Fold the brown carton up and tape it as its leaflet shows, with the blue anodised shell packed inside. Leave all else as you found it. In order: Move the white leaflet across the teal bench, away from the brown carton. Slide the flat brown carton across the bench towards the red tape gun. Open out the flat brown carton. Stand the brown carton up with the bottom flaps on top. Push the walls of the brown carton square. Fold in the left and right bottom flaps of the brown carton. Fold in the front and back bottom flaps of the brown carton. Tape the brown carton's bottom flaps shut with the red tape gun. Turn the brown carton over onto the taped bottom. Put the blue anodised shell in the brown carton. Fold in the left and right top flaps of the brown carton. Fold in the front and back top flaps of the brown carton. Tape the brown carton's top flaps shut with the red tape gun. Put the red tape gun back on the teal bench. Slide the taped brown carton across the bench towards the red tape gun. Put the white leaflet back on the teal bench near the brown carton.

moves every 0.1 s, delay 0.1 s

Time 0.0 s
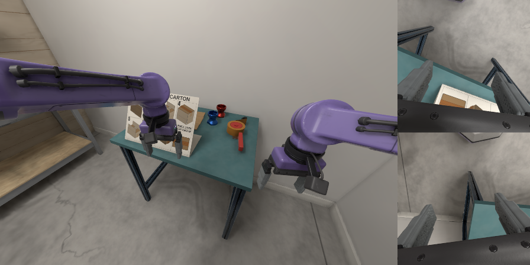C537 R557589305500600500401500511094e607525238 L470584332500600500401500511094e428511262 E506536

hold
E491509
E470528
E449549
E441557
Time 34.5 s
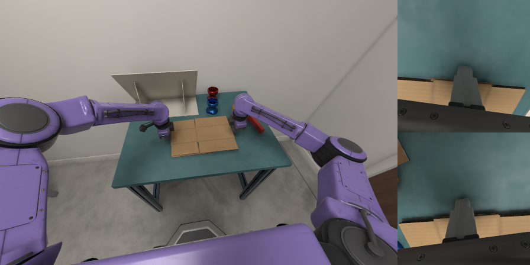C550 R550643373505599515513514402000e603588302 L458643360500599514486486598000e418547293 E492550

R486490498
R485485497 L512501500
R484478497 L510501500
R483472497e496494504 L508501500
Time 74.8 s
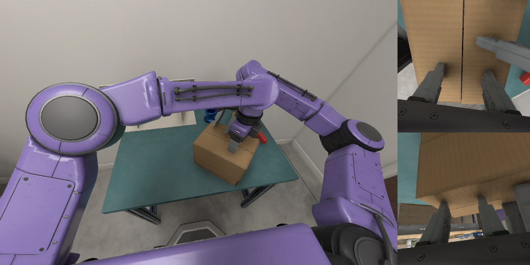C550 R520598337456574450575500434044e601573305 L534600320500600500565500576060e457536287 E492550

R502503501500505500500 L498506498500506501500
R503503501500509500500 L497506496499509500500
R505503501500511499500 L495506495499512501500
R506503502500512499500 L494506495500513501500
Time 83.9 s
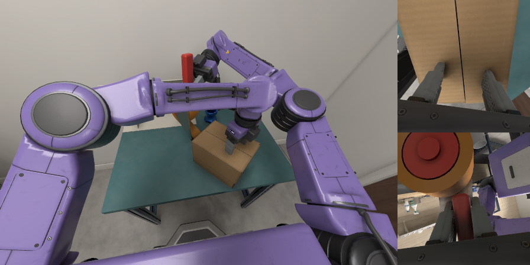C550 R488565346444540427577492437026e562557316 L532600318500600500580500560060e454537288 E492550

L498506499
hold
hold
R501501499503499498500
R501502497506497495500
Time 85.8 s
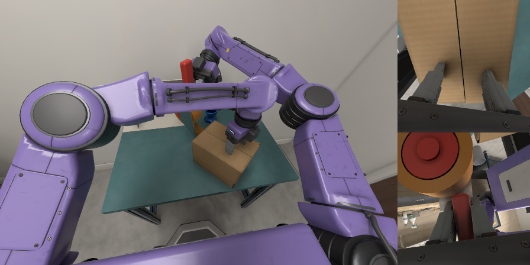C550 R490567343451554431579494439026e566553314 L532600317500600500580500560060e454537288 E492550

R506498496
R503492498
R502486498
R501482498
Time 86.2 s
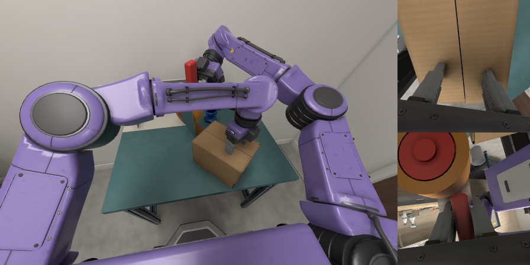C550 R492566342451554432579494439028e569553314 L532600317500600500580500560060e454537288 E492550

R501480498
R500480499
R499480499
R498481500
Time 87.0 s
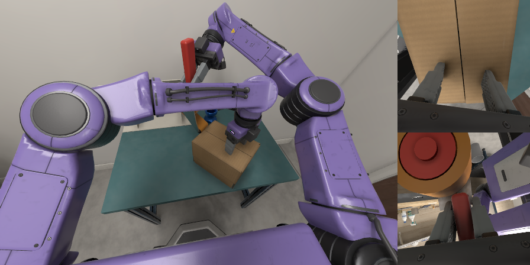C550 R491553342451554431579493439027e562548313 L532600318500600500580500560060e454537288 E492550

R508499494
R509505494
R509508494
R506507496
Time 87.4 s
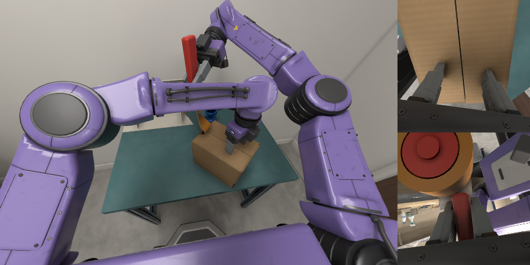C550 R493552340452554430579491439026e565547312 L532600318500600500580500560060e454537288 E492550

R503506499
hold
hold
R504504500 L498499499505485495500
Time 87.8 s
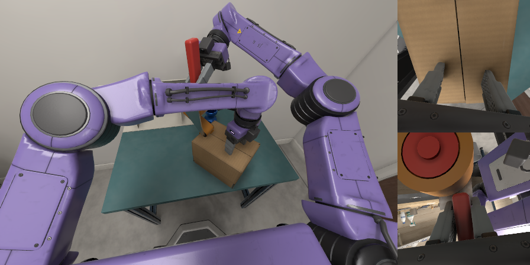C550 R495553339452553430579490439026e568547312 L532600318500600500580500560060e454537289 E492550

R508503496 L496493496511472490470
R513503493502500501500 L490490487517473484500
R516502489503499502500 L485490477521485482460
R519501487504500504500 L481494474524496481470e448463469
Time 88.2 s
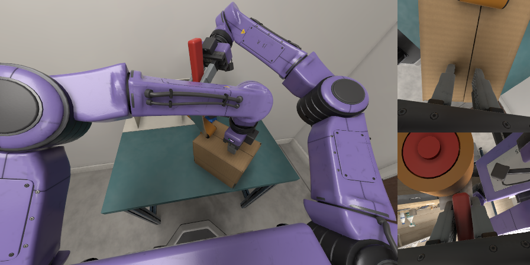C550 R498553337452553430579490439026e572547311 L530598315510598516561481577016e448529284 E492550

R520501486505500505500 L481500476524500481500e456468466
R524501483506500507500 L487507483520501483500e474476471
R530501479507499508500e547510484 L494511490515501488500e490483476
R540501473510499512500e557515477 L499509496508501493500e499491487
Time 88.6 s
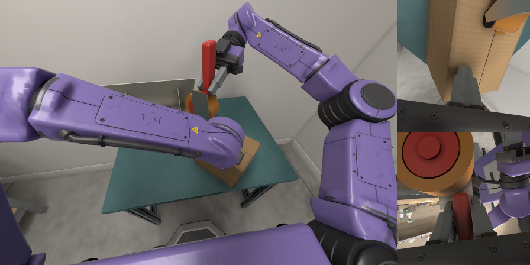C550 R505552331448553433579498438026e584548308 L524598308531586542552448568000e433517273 E492550

R547501468512499515500e564520468 L501505499e501496494
R551503464514500516500e566523460 Le502499500
R552506462514500516500
R552508462513499516500
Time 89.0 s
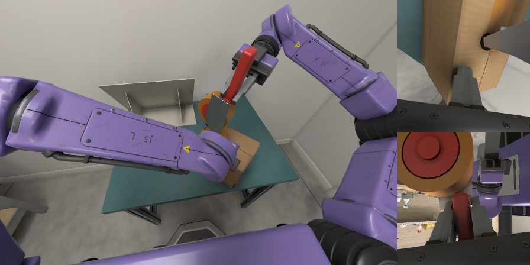C550 R520552320438552441577522439026e605553298 L524599307535582546550442565000e432515269 E492550

R551510462513499515500
R551513463512499515500
R550515463512499515500 L501505500
R550517463512499515500 L501506500
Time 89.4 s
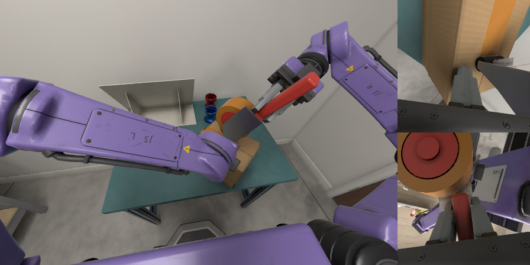C550 R539555305426546450568551446026e626566273 L524599307535582546550442565000e432515269 E492550

R549518463512499514500 L501508500
R548520464512499514500
R547522465512499514500
R546524466512499515500 L501507500499500501500
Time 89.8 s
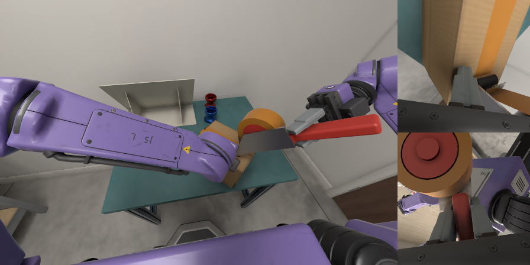C550 R554560294419539456557569455026e632575254 L524600308535581546550442564000e432515269 E492550

R544524468511500514500
R536519474507500509500
R527513481504500504500
R516508490
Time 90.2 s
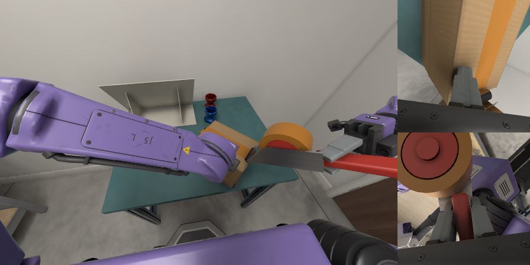C550 R569567282413529461543584466026e629586229 L524600308535581547550442564000e432514269 E492550

R508506496
R500503502
R495504505
R494508506
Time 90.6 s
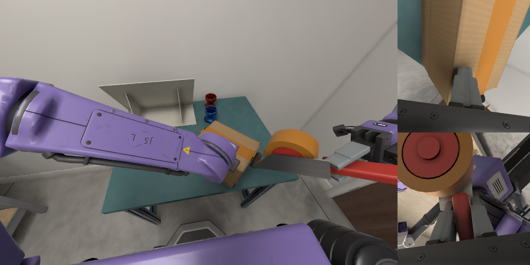C550 R570568281413531461545582465026e629586227 L524599307535581547550442564000e432514269 E492550

R496513504501500502500
R498516503
R499518501
R500517501e498500492
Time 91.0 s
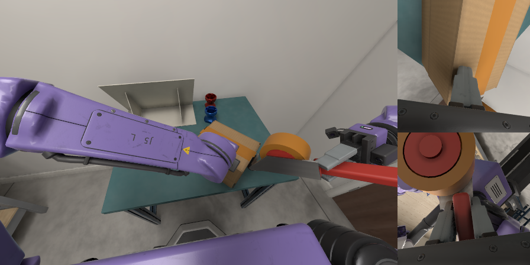C550 R569573282413531461545582465027e629587227 L523599308535581547550442564000e432514269 E492550

R499515502501499501500e499500497
R493502507497500496500e503494510
R486490511493500490500
R481482515490500486500
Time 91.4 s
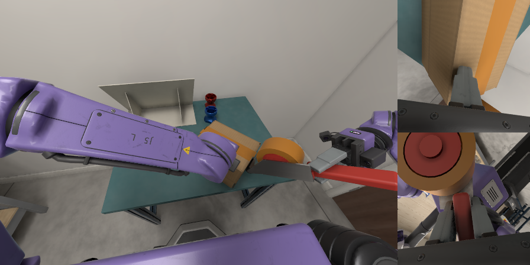C550 R567576284416534459550577461027e629585229 L524600308535581547550442564000e432514269 E492550

R481482515490500487500
R487487511493500492500
hold
hold
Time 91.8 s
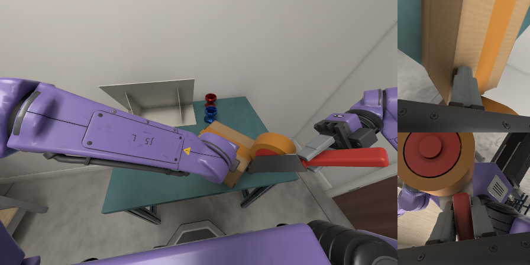C550 R562572287421541455561565454027e631581239 L524600307535581547550442564000e432514269 E492550

hold
R512501494503500504500
R524503491505500503500 L501506499
R538509501511500496500 L500498498
R544514518517501486500 L497489496497499500500
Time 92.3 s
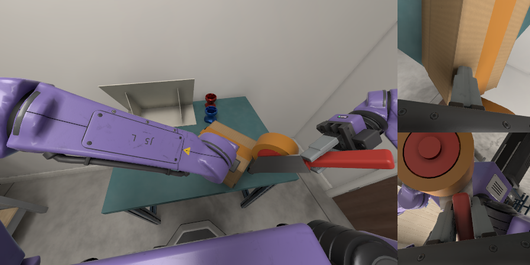C550 R565572286420541456559567455026e631582236 L524600307535581547549442564000e432514269 E492550

R544519537523500481500 L490488493490491493500e476504499
R539521548526500480500 L482490490481482485500
R529524555527499481500 L476497487474476479500
R521527558528498482500 L476500487472474476500
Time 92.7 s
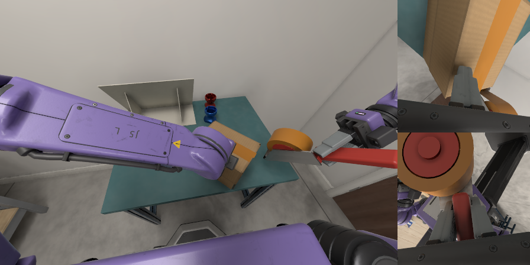C550 R579578295430564468571563469026e631580239 L520596305537583542540445574000e425515268 E492550

R512531560528497483500 L480506489471473476500
R506534561527496484500 L485511492471473476500
R499535562526495485500 L489518495471474477500
R495536561526495486500 L492522497472474477500
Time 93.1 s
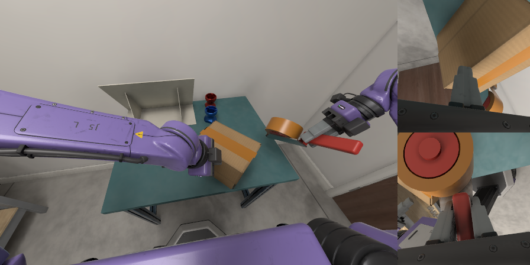C550 R585590318448585492586551492026e631579250 L513598301552582525494474596000e409520268 E492550

R492536560526494487500 L494526498472474476500e487512506
R491536559525494488500 L495526499472473476500
R490536558524493488500 L496526499472473476500
R489536558523493488500 L497528500473475478500
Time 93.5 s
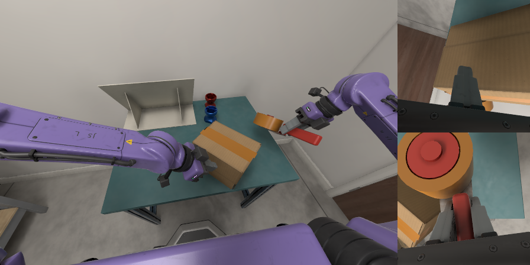C550 R583601337461591512592539509026e631577255 L511606300566573518465508593000e406523269 E492550

R488536557523493488500 L497535501480482484500
R487536557523493489500 L497541501489489490500
R487536556522493489500 L497532501
R487536554520493489500e490491531
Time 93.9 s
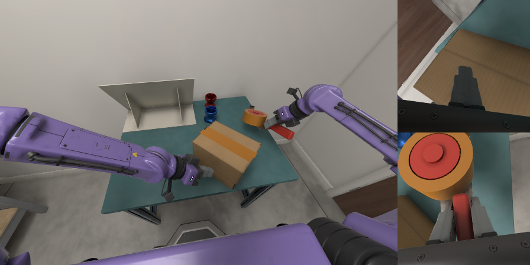C550 R579614357473591532595520524026e629573264 L511617300576563517449540576000e415521272 E492550

R489535545517494490500e489496529
R490534534514495493500 L499500499500500500500
R494532520509497496500
R497530509
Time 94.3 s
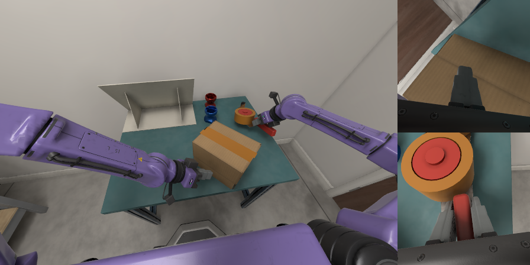C550 R575627374481586548595503532026e626570274 L510621301576562518449541575000e420521273 E492550

R500530501
R500529499
R500522500
hold
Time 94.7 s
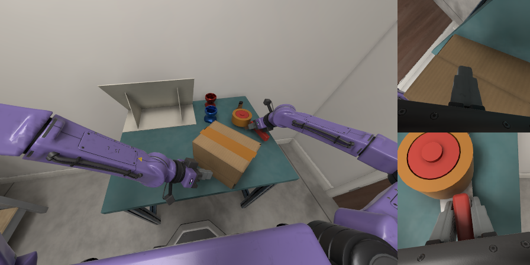C550 R574637377481583552594500534026e624571277 L510621301576562518449541575000e420521274 E492550

L500500500
R500502499499500499533
hold
hold
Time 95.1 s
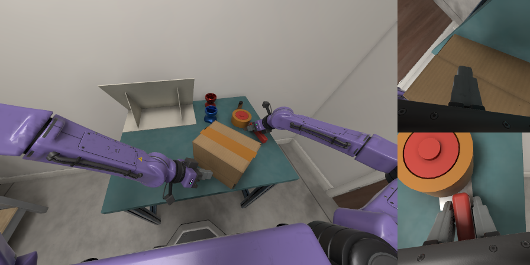C550 R574640377481584551594500534046e624572278 L510621301576562518449541575000e420521274 E492550

hold
hold
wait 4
R501499499 L500500499
hold
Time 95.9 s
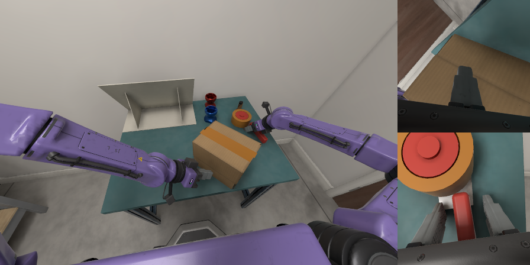C550 R574641376482584551594500534059e624571278 L510621301576562518449541575000e420521274 E492550

hold
L500499499
hold
hold
R500477500 L500500500
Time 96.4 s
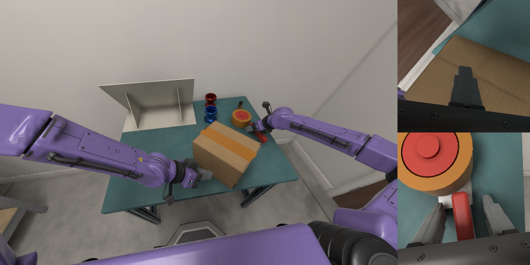C550 R574640376482584551594500534059e624572278 L510621300576562518449541575000e420520274 E492550

R499457499498501500500
R494449493490505502500
R489460485479510504462
R482476477468515506500e483482527
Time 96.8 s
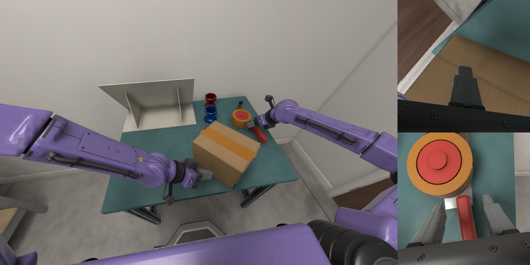C550 R574630376482585549595501532059e624570277 L510621300576562518449541575000e420521274 E492550

R478487472460519507500
R474493468455521508500
R473493467454522508500
R472492467453521508500
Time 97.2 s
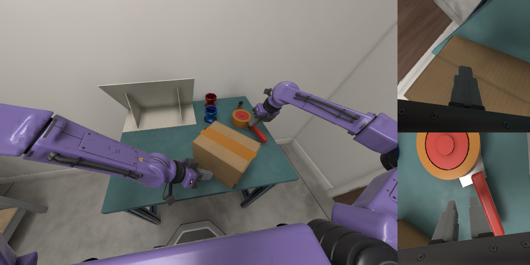C550 R567623367481597513598518508021e618563286 L510622300576562518449541575000e420520274 E492550

R471491468453521508500
R471491470453520508500
R470490472452520508500e467505530
R469491475452518509500
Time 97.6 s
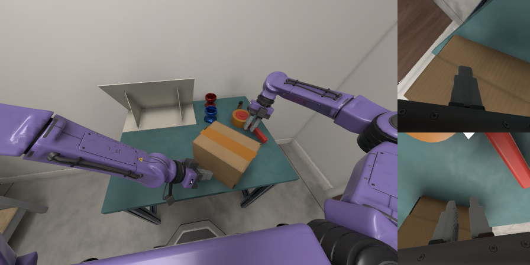C550 R558621356468589467593522471021e607558297 L510622300576562518449541575000e420520274 E492550

R468493477453517509500
R467500477458513509500
R467506477466510507500
R477507483478506505500
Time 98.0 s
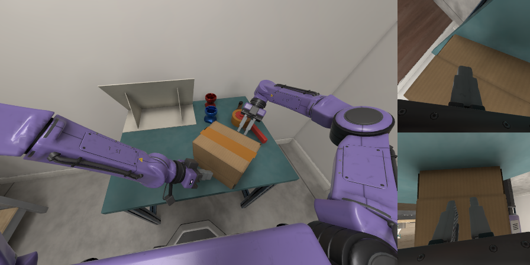C550 R547618347450557434582508444021e597563306 L510622300576562518449541575000e420520274 E492550

R488504491
hold
hold
hold
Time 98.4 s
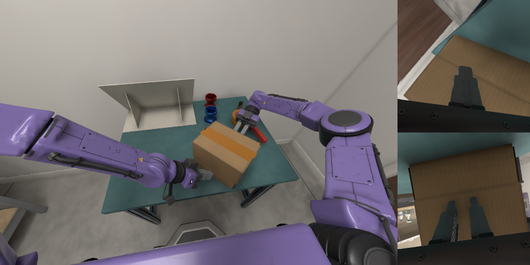C550 R541620343444541428579500439021e595567308 L510622300576562518449541575000e420521274 E492550

R496500493 L505500505
R492500487 L510500509
R490499484 L512500512
R492500487 L510500510
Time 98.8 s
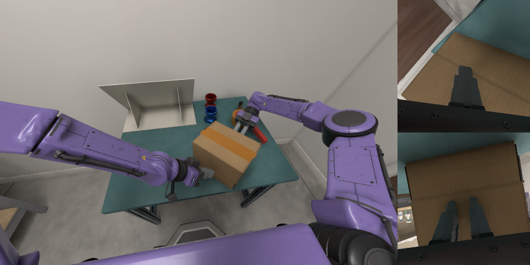C550 R539620341444541428579500439021e596567307 L512622302576562518449541575000e421521275 E492550

R494500491 L506500508
R496499495 L504499506
R497493496 L502493504
R497486497499500499500 L502485503
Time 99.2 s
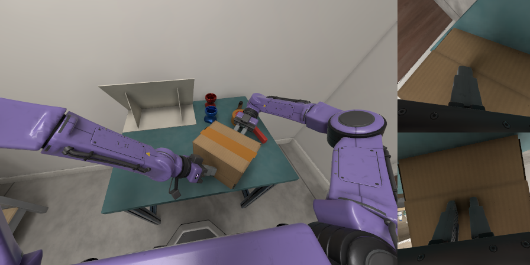C550 R538620338444541428579500439021e598565306 L514622304576562518449541575000e422523277 E492550

R497476497494500495500 L501474503
R497469496487501489500 L501466503
R496467496475503480500 L499466503501501499500
R495471496465505473500 L498469504
